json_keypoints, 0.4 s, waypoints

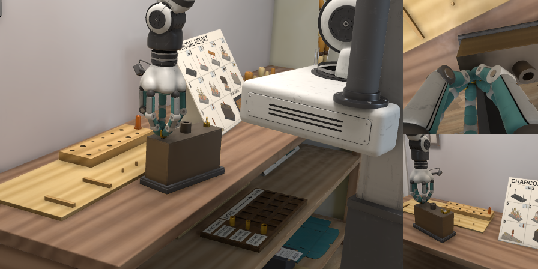R 466 92 142, 0 0 -100, -91 -42 0, 11, tips 0 -6 144, 11 -2 147, 10 14 146, -10 14 146, -11 -3 146. Base. Camera -531 1188 580, 60 -75 -29, -77 -64 6
{"arm": {"points": [465.4, 92.3, 261.9, 479.6, 98.7, 141.9, 451.6, 85.7, 141.9], "thumb": [0.0, -6.4, 143.7], "index": [11.0, -2.5, 146.7], "middle": [9.7, 13.5, 146.3], "ring": [-10.4, 13.8, 146.2], "little": [-11.3, -2.7, 146.1]}, "base": [0.0, 0.0, 0.000]}

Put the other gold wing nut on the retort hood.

{"arm": {"points": [465.8, 92.3, 262.2, 486.9, 101.8, 142.2, 445.3, 82.5, 142.1], "thumb": [0.0, -20.9, 145.8], "index": [20.6, -5.7, 146.6], "middle": [11.7, 16.5, 146.3], "ring": [-12.3, 16.6, 147.3], "little": [-20.6, -4.9, 146.6]}, "base": [0.0, -0.1, 0.000]}
